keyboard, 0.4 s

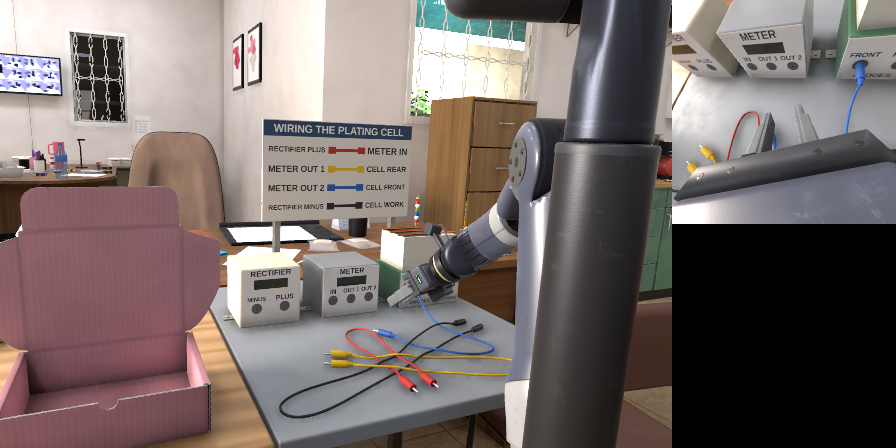R 143 324 965, -54 66 53, 70 1 71, 31. Base. Camera 396, 1 18 98, 100 -3 0

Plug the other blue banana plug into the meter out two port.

> a16 f7 s26 k1 q6
